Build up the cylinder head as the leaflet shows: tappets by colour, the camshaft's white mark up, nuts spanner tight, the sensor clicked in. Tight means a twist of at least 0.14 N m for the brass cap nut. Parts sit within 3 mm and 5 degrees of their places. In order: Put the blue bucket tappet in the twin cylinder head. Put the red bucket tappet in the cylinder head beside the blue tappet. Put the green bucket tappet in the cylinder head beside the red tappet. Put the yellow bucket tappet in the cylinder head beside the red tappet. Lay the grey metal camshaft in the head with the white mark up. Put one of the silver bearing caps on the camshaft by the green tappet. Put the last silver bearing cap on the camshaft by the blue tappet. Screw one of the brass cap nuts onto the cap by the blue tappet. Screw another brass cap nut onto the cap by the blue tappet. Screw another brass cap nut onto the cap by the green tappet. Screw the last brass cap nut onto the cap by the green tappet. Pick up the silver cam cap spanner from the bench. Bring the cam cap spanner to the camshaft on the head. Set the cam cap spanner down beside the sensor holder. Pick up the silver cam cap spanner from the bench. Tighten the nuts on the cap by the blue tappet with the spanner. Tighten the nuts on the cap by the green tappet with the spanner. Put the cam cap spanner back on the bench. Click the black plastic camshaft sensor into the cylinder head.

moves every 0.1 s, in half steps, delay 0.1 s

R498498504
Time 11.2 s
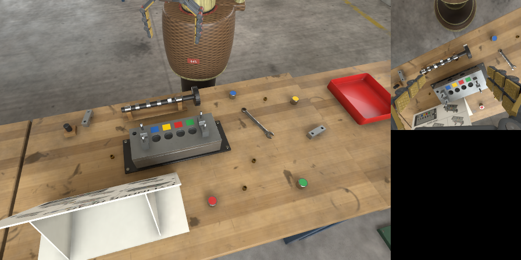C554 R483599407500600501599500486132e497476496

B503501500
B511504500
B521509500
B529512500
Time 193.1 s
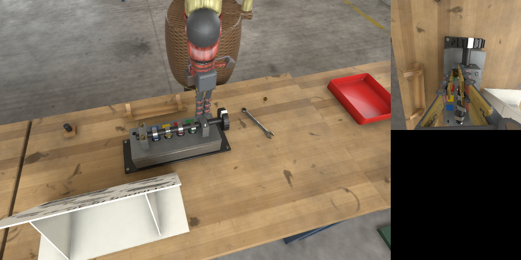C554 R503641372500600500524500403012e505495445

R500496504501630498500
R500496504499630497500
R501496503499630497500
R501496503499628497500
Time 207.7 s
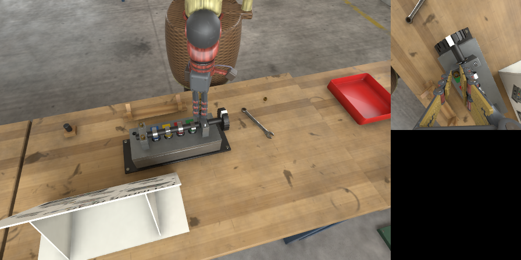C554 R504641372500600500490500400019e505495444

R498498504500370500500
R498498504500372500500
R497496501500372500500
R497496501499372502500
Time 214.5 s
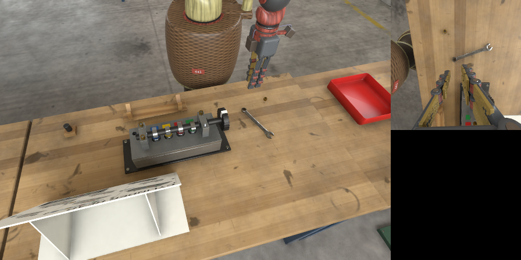C554 R553637404499600500546500411026e526487464

R586566558501392498500
R574578551501398498500
R560586543501410498500
R538580529501430498500
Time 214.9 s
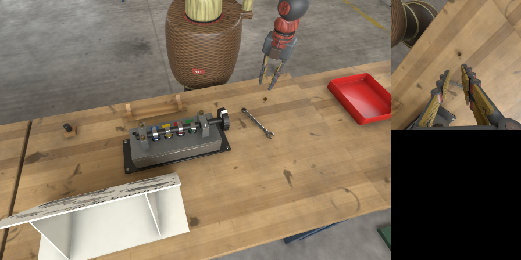C554 R568649413499600500591501458026e535492461

R519562517502452496500
R506540507500472496500
R498522504499484497500
hold
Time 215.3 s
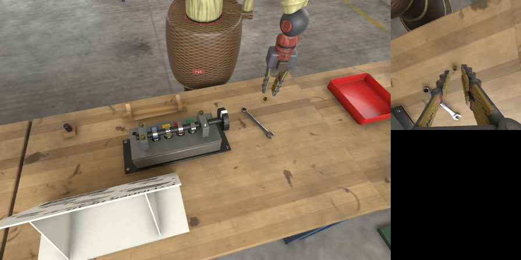C554 R573662417500600500600500494026e543500455

R499500502
hold
hold
hold
R497502501500488500500
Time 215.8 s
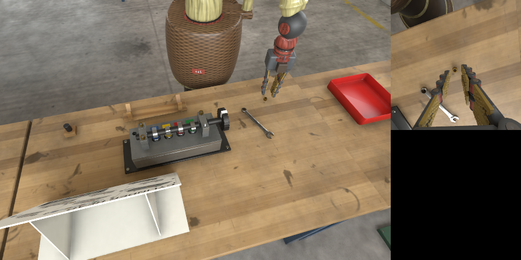C554 R573664417500600500600500497026e544501455

R496512500500476500500
R494530500500474500500
R494542500500480500500
R495536502500488500500
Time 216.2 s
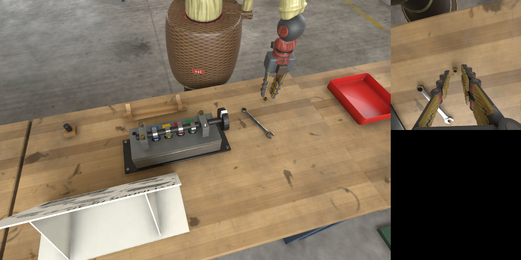C554 R573667417500600500600500510026e545503452

R499520502
hold
R498498504
hold
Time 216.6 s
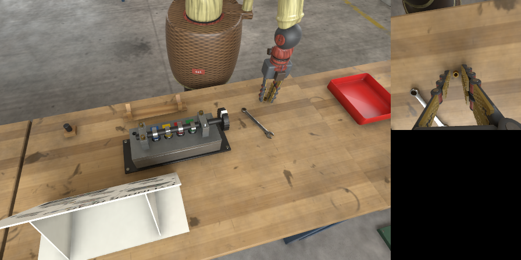C554 R572672417500600500599500515026e547507449

R497498501500500500474
hold
hold
R499496502
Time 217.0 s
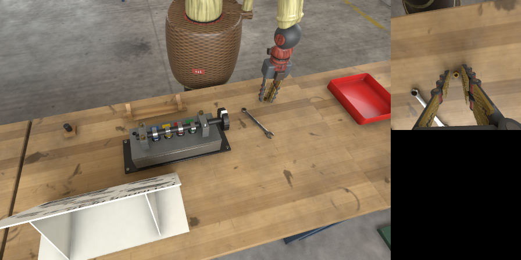C554 R572672417500600500599500515026e547507449

hold
hold
hold
hold
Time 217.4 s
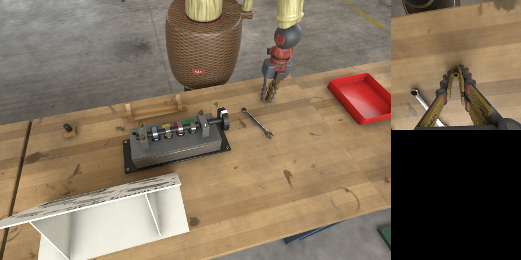C554 R572672417500600500599500515012e547507449

hold
hold
R499484502500498500500
R497468501500492500500
R491438496498474499500
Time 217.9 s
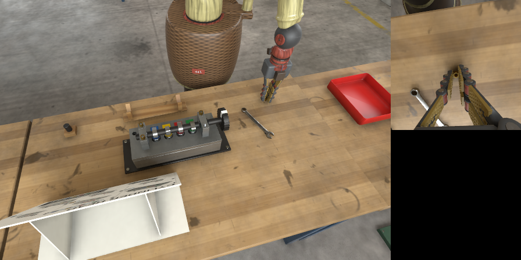C554 R572672417500600500599500515011e547506450

R479416487500454500500
R462400471500432500500
R443398455499416502500
R428406439499404502500
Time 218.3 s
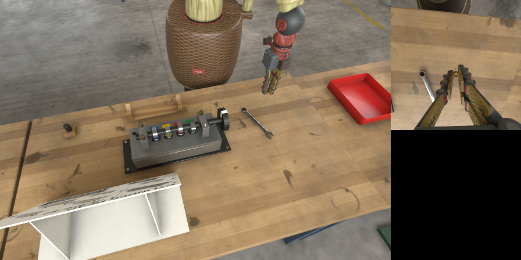C554 R569657414501600500590499543011e538497456

R418416431500398504500
R413430427500394504500
R412440426498394504500
R410450425498394504500
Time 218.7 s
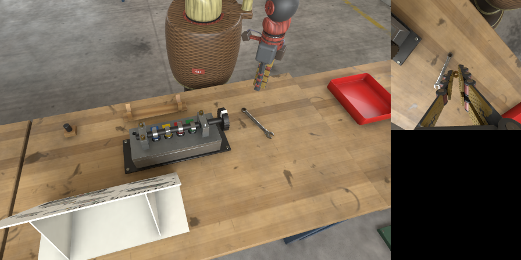C554 R554640401501600501542499591011e526489460

R406456424498394504500
R404462423498394504500
R401466420497396503500
R400474417497396503500
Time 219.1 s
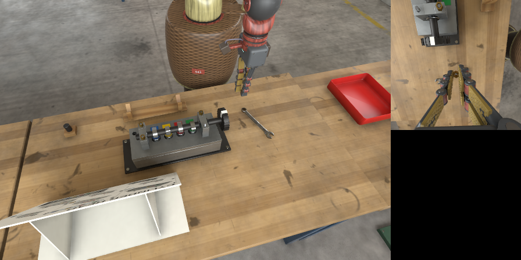C554 R534631383501600501462500592011e516488455

R398482416499398502500
R403494421499410502500
R415508430498424504500
R435522449498442504500
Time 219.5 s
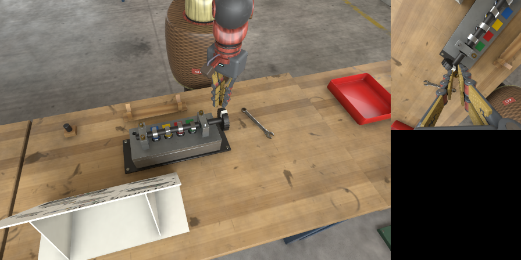C554 R517628368501600501416501555011e510491448

R456532466499456502500
R476532486497472501500
R489526495497482501500
R496516500
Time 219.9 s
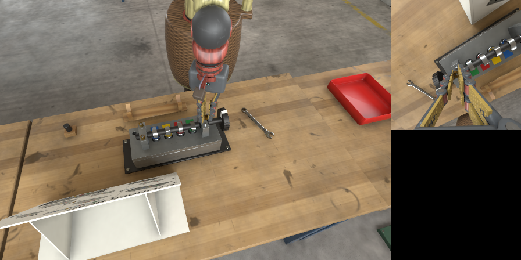C554 R507634360500600501403500525011e507496440

R499508502
hold
hold
hold
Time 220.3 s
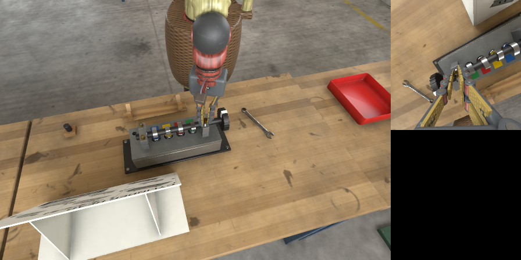C554 R507637360500600500402500521011e507497438

R495500502
R495502502
R495504502
R497502503
R498502504
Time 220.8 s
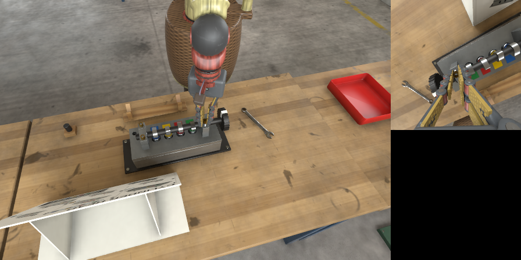C554 R506638360500600500402500522011e507497438

R500500504
R500502504
R500502506
R498504504
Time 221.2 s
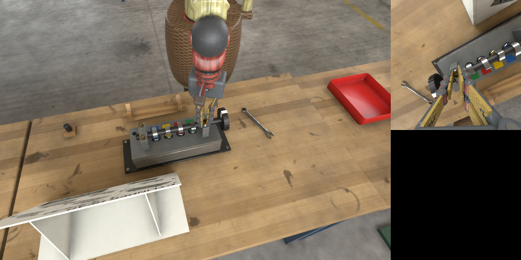C554 R507638360500600500402500522011e507498438

R498506504
R497508501
R497510501
hold
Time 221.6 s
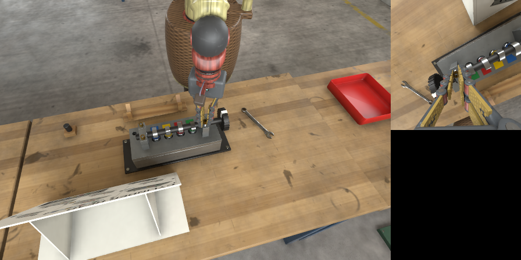C554 R507639360500600500402500522011e507498437

hold
R497500501
R497492501
R497486501
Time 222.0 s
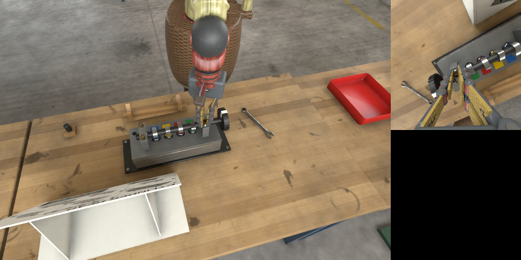C554 R507639360500600500402500521011e507498437

R497482501
R498484504
hold
hold
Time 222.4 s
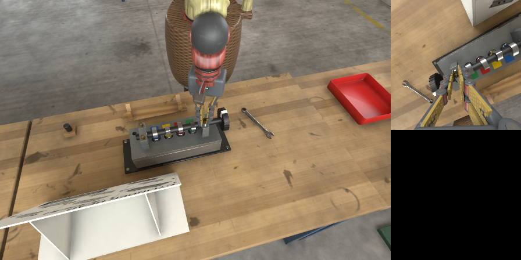C554 R506636360500600500402500522011e507497438

hold
hold
hold
R497500503
R497504503
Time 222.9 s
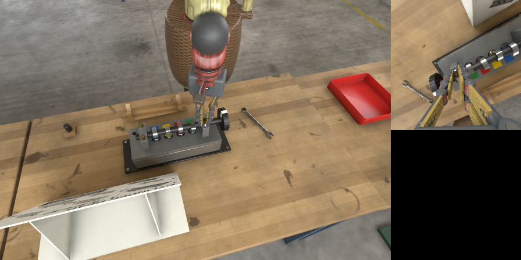C554 R506636360500600500402500522011e507497438

R498506504
R500504504
R500502504
R498502504
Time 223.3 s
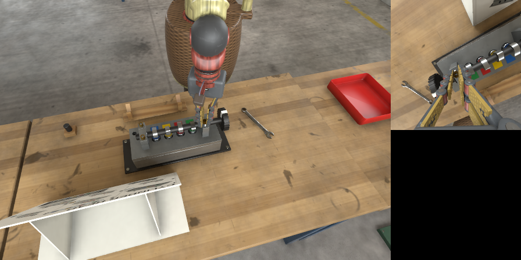C554 R506638360500600500402500522011e507498438

R499500502
hold
hold
R498496504
R498496506
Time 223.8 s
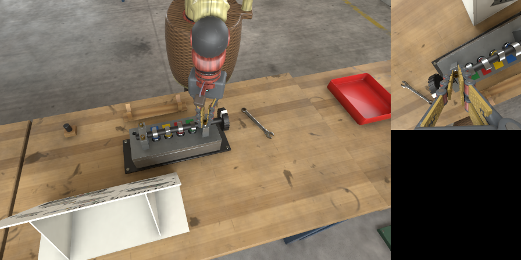C554 R507639360500600500402500522011e507498437

hold
hold
R497498503
R497498501
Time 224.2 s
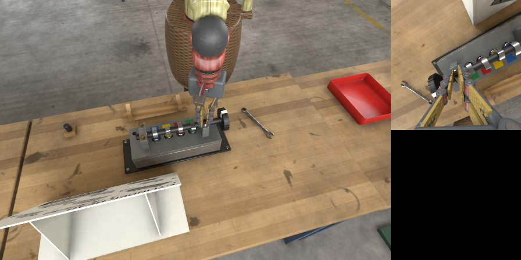C554 R506639360500600500402500522011e507498438

hold
R498498499
R500498500500498500500
R499498502
R500500504
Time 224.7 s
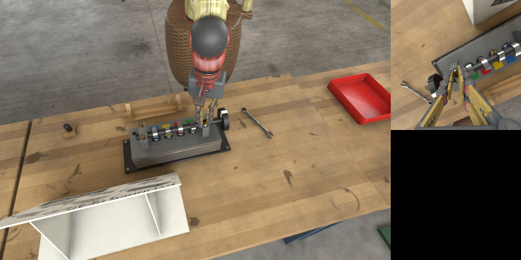C554 R506639360500600500402500521011e506498437

R498504504
R498506504
R497508503
R497510503
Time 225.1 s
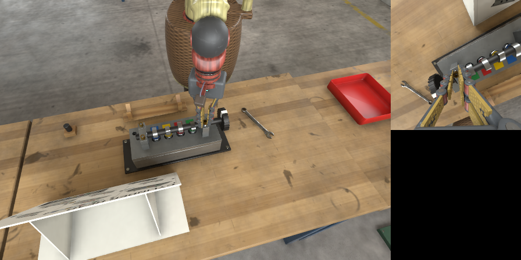C554 R507639360500600500402500521011e507498437

hold
hold
R496498505500550500500
R496498505500600500500
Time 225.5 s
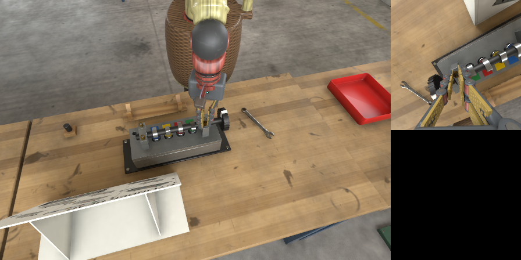C554 R507640360500600500403500522011e506499437

R496498505500628500500
R498498506500630500500
R497498507501630498500
R497498507499630497500
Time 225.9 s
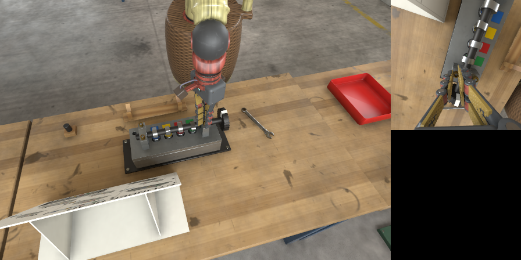C554 R507640360500600500454500589011e507499437

R497498507499630497500
R497498507501630498500
R497498507501630498500
R498498506501630498500
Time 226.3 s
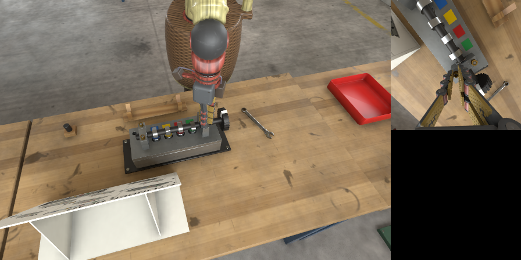C554 R507640360500600499541501591011e506498437

R498498506501628498500
R498498506501628498500
R498498506501630498500
R498498506501630498500
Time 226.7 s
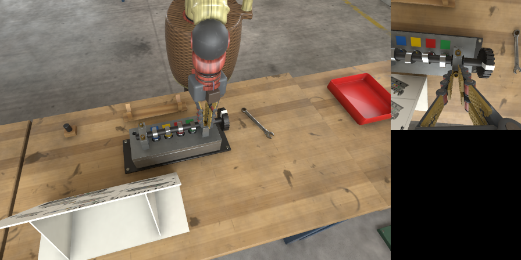C554 R506640360499600500597501526011e507498437

R498498506499630497500
R498498506499630497500
R498498506499630497500
R498498504499630497500
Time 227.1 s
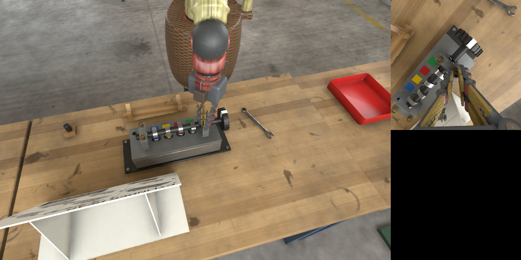C554 R506640360499600500580500440011e507499437

R498498504499630497500
R498498504499630497500
R498498504499630497500
R498498504499630497500
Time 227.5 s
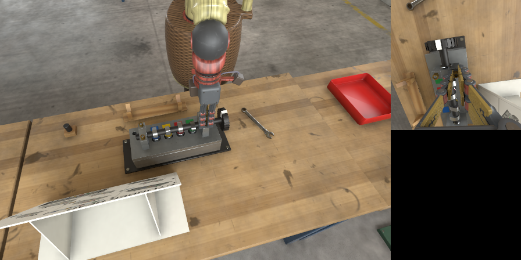C554 R507640360500600500503500400011e507499437

R497498503499628497500
R497498503501628498500
R497498503500630500500
R496498505500622500500
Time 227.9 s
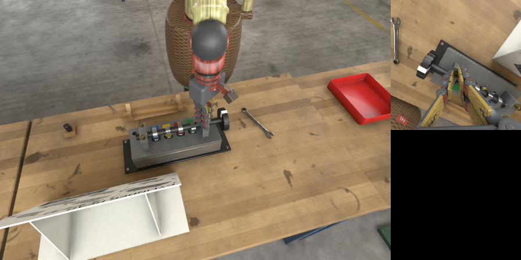C554 R507640360500600500424500435011e506499437

R496498505500588500500
R496498505500548500510
R496498505500520500508
hold
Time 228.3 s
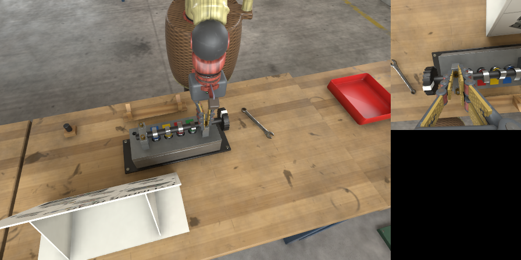C554 R507640360500600500402500483011e507499437

hold
hold
hold
R500496500500492500500
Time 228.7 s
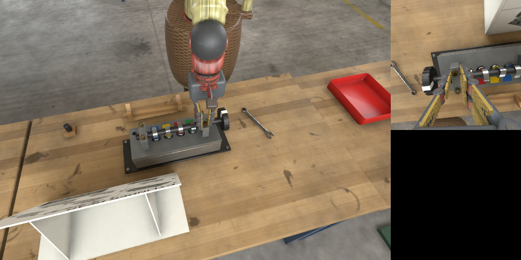C554 R506641360500600500401500484019e506499437

R499496502500450500500
R499496502500404500500
R498496504500378500500
R498496504500372500500
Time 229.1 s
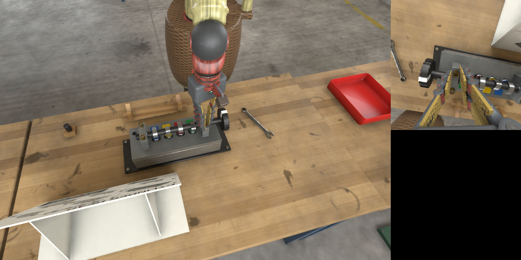C554 R506640360500600500417500444019e506499437

R498496504500370500500
R498496504499372502500
R499496502499372502500
R497496501500372500500
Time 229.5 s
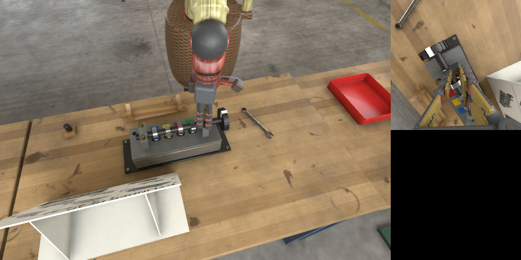C554 R506640360500600500492500400019e507499437

R497496501500370500500
R497496503500372500500
R498496504500372500500
R499496502499372502500
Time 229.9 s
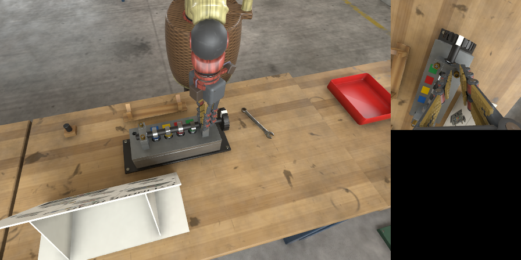C554 R506640360500600500573500432019e506499437

R497498501499372502500
R499498502499372502500
R497498501502372501500
R499496502502370501500
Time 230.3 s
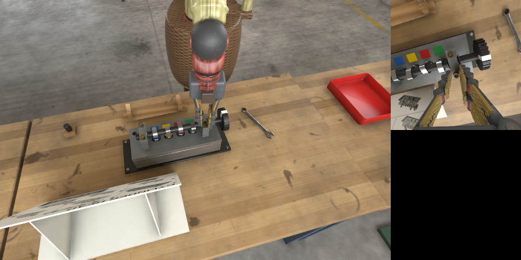C554 R506640360500600500599500514019e506499437

R497496501500370500500
R499496502499372502500
R498496504499372502500
R501496503500372500500
